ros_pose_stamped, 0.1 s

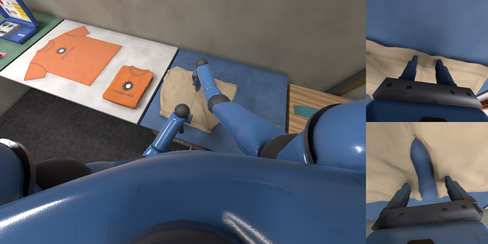R 730 -209 826, 28 -14 -95, 42 91 -1, 88. L 412 -55 823, 20 -10 -97, 43 90 -1, 46. Base. Head -6 67. Camera 88 -6 1575, 38 -4 -92, -11 -99 0
right_pose: {position: {x: 0.7302, y: -0.2089, z: 0.8262}, orientation: {x: 0.212, y: 0.964, z: -0.037, w: 0.155}}
right_gripper: {position: 0.0883}
left_pose: {position: {x: 0.4124, y: -0.0552, z: 0.8231}, orientation: {x: 0.217, y: 0.970, z: -0.028, w: 0.109}}
left_gripper: {position: 0.0462}
base: {forward: 0.0000, left: 0.0000, turn_left: 0.000}
head: {pan: -0.106, tilt: 1.174}

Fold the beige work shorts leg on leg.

right_pose: {position: {x: 0.7312, y: -0.2090, z: 0.8249}, orientation: {x: 0.211, y: 0.964, z: -0.037, w: 0.155}}
left_pose: {position: {x: 0.4126, y: -0.0552, z: 0.8218}, orientation: {x: 0.217, y: 0.970, z: -0.028, w: 0.109}}
base: {forward: 0.0000, left: 0.0001, turn_left: 0.000}
